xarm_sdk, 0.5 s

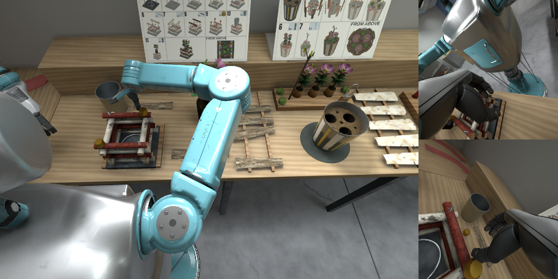R 532 -41 167, -1 0 -100, 86 50 -1, 50, tips 23 16 124, 24 80 126, 6 80 125. L 380 199 233, 0 1 -100, 68 73 0, 36, tips 15 -22 124, 24 -72 126, 6 -72 125. Base. Camera -16 -300 787, 51 -1 -86, -3 -100 -1
right.set_servo_cartesian([531.7, -41.3, 166.8, -179.6, -0.4, 120.2])
right.set_gripper_position(440)
right.move_thumb(23.2, 15.7, 124.3)
right.move_index(24.0, 80.3, 125.5)
right.move_middle(6.0, 80.4, 125.1)
left.set_servo_cartesian([379.9, 199.3, 233.3, 179.7, -0.3, 137.0])
left.set_gripper_position(315)
left.move_thumb(15.1, -21.7, 124.3)
left.move_index(24.3, -72.4, 125.6)
left.move_middle(6.2, -72.2, 124.9)
base.move(0.0, 0.0, 0.0)

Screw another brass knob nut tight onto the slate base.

right.set_servo_cartesian([503.9, -67.0, 165.6, -179.8, 0.1, 120.1])
right.set_gripper_position(459)
right.move_thumb(12.3, 12.6, 123.6)
right.move_index(23.9, 79.8, 125.4)
right.move_middle(5.9, 79.7, 125.1)
left.set_servo_cartesian([379.9, 198.3, 233.3, 179.7, -0.3, 137.0])
left.move_thumb(15.1, -20.9, 125.0)
left.move_index(24.3, -72.5, 124.8)
left.move_middle(6.2, -72.3, 124.8)
base.move(0.0, -0.2, 0.0)
